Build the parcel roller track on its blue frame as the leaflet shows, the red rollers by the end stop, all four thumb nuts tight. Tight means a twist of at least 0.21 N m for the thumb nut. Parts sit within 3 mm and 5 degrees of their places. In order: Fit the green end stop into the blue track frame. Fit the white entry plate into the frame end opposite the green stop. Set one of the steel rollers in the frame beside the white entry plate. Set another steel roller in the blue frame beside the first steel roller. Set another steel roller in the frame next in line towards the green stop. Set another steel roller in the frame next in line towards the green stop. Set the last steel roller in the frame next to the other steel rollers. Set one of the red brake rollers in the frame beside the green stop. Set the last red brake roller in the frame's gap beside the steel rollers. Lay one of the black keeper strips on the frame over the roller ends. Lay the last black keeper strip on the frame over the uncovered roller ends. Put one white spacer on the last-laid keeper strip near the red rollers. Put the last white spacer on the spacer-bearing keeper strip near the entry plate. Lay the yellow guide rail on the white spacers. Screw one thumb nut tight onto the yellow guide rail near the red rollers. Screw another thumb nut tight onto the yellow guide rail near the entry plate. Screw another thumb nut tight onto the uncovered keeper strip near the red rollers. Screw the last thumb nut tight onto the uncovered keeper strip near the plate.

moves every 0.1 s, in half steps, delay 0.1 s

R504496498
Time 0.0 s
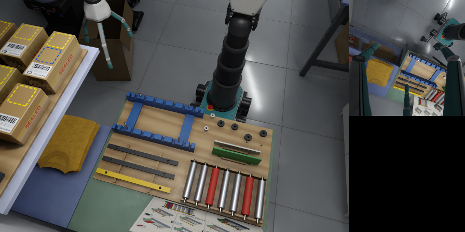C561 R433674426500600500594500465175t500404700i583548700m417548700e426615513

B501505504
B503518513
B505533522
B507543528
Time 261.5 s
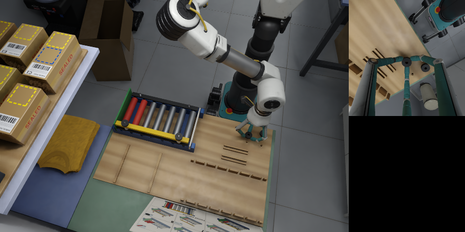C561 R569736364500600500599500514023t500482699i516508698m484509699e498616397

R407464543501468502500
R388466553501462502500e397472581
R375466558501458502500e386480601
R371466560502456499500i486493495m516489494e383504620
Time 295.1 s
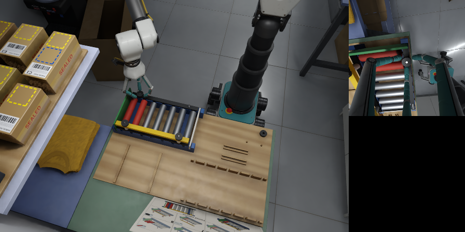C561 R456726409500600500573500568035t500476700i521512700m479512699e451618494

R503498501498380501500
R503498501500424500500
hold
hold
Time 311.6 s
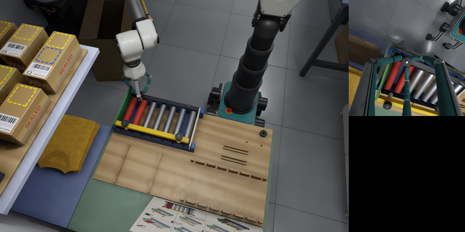C561 R456726409500600500593500463029t500479699i517510700m481511700e451620494

R503498501500510500500t500504499i494497498m506496498
R503498501500544500500t500513495i483490493m517490493
R503498501500582500500t500521492i473484487m526485488
R503496501500610500500t500523491i470483486m528483487
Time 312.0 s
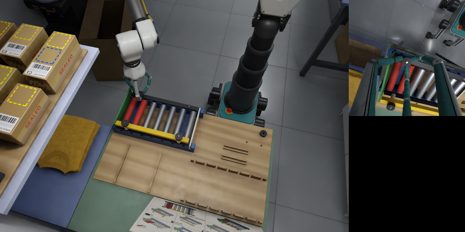C561 R456726409500600500587500451023t500482699i516509699m484509699e451620494

R503496501500622500500i470483486m528484487e498494496
R503496501500626500500
R503496501500620500500
R503496501500586500500i469483486
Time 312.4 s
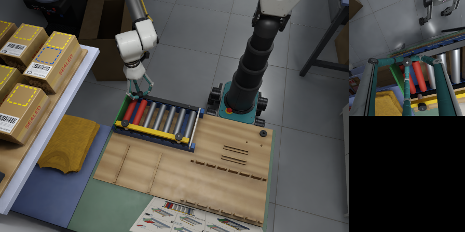C561 R456726409500600500536500407022t500483698i516508699m485509699e451620494

R504496500500548500500t500522492i468484485m527483488
Rt500525490i464482482m529481485
Ri463483482
Ri464484483
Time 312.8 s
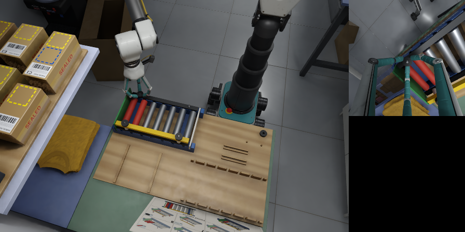C561 R456726409500600500507500400022t500483698i517507699m486510698e451619494

Rm528480486
Rt500513496i481492493m515490494
Rt500500501i500499500m501500500
R504494500500498500500t500499500i501500500m499501500
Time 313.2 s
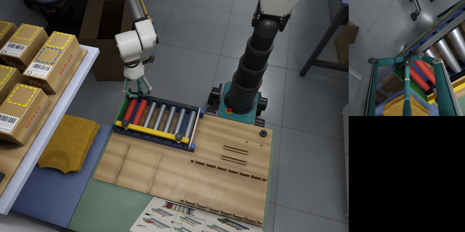C561 R456726409500600500507500400023t500482698i517508699m486510699e451619494

R505496502500496500500t500499500i501501500m499501500
R505496502500474500500t500499499i501501500m499501500
R503496503501436502500t500498500i502501500m499501500
R503496501501402502500t500498499i502501500m499501499
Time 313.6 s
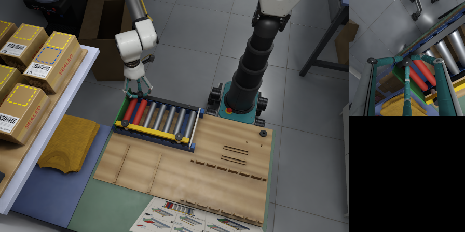C561 R456726409501600500515500401028t500480699i519509700m483511699e451619494

R503498501500382500500t500499500m499501499
R503498501500376500500t500501500
R503498501500374500500t500500501i501502500m498500501
R503496501498396501500t500498501m498500501
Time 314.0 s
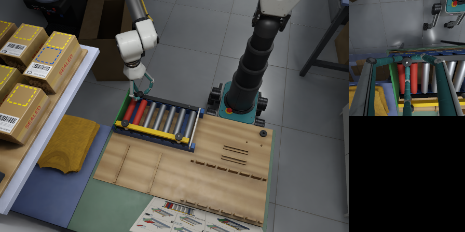C561 R456726409500600501572500431031t500479698i521509700m482512698e451620494

R503496501498434501500m498500501
Ri500501500
Rt500499500m499500500
Rm499500500
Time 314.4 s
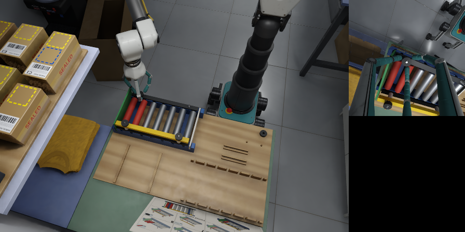C561 R456726409500600500593500462034t500477699i521511700m480512699e451619494

Rt500499500
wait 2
Rt500505500i495498500m504497500
hold
R503498501500502500500i495498500
R503498501500510500500t500504500i496498500m504498500
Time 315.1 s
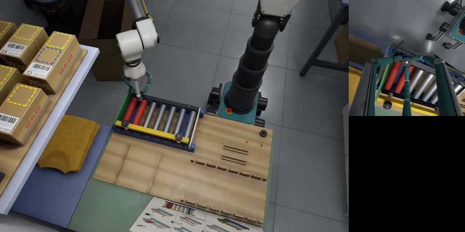C561 R456726409500600500593500463028t500480699i518510700m482511699e451619494

R503498501500544500500t500507498i491494497m509495497
R503498501500584500500t500514495i482489492m518489493
R503498501500612500500t500518493i475486489m524485490
R503498501500618500500t500518493i474489489m521483490
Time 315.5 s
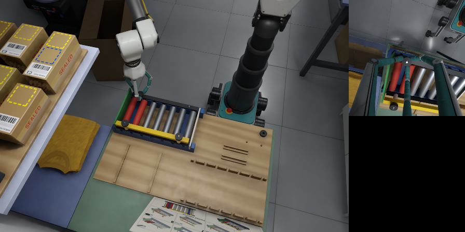C561 R456726408500600500583500444024t500482699i517508700m485511699e451619494

R503496503502588499500t500520492i468489487m522481489
R506496504t500523492i463489485m522478488
R505496502500518500500t500525491i461489483m525474486
Rt500524491i463492484m526472485
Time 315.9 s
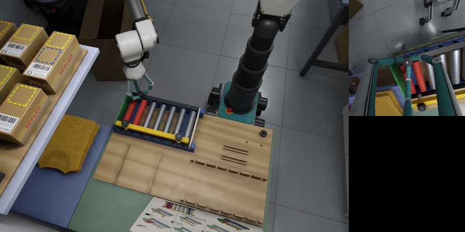C561 R456726409500600501543501410022t500484698i517504699m487513698e451620494

Ri463493484m526471484
Ri462494484m526470484
Rt500512496i481495494m514486494
Rt500501500i500499500m501500500
Rt500499500i501500500m499501500
R502496499500498500500t500499500i501501500m498500500
R503498501500476500500t500498500i500502500m498500500
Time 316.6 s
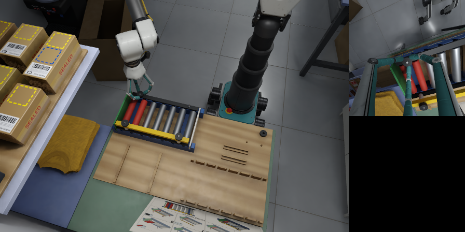C561 R456726409500600500541500409025t500482698i519503699m487515699e451620494

R503498501500436500500t500498500i501502500m498500500
R503498501500400500500t500497500i501502499m498501500
R503498501500380500500t500499500
R503498501500394500500
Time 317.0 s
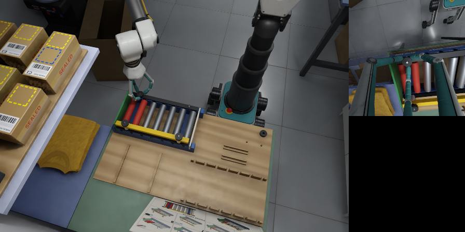C561 R456726409500600500565500424029t500479698i520506699m484515699e451620494

R503498501500432500500t500501500
Rt500499500i501503500m498499500
Rt500498501i501504501m497498500
Rt500497501i501505501m497497500
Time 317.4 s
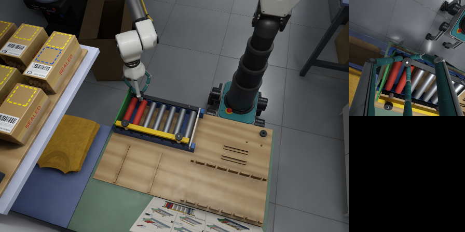C561 R456726409500600500593500462031t500479698i521506698m483515699e451620494

Rm497498501
Rt500501500i497501500m501497500
Rt500504500i496499500m503497500
Rm504497500
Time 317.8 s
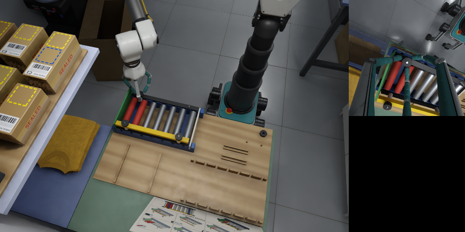C561 R456726409500600500593500463034t500477699i521511699m480512700e451620494

R503496501500502500500t500504500i496498500m504498500
R503496501500510500500t500504500i496498500m504498500
R503496501500544500500t500504499i494497498m506496498
R503498501501584502500t500514495i481489492m519489492
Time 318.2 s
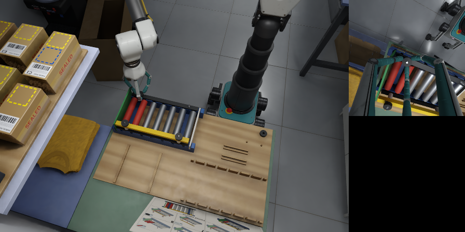C561 R456726409500600500592500461026t500481699i518510700m483510700e451620494

R503498501501614502500t500523490i469483485m530481485
R503498501500618500500t500525490i466483484m532478484
R503496503500588500500i464486484m527474485
Ri461490484m521471487
